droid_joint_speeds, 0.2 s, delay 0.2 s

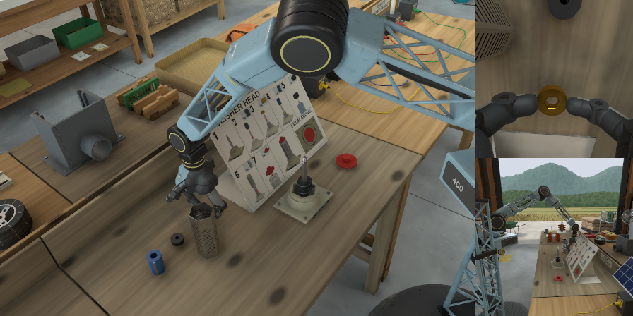R joints 13 59 -22 87 30 40 0, 723 -353 39, 0 0 -100, 66 -75 0, 32, tips 0 -31 158, 30 115 165, 0 24 160, -30 117 164. Torso joints 577. Base. Camera 698 495 927, -8 -76 -64, -98 18 -9

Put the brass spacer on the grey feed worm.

[-0.05, -0.49, -0.03, 0.54, -0.15, -0.04, -0.64, 0.89, 0.000, 0.006, -0.004, 0.000, -0.036, 0.024, 0.000, -0.010, -0.003, 0.000, -0.030, 0.017, -0.005, 0.000, 0.000, 0.00]
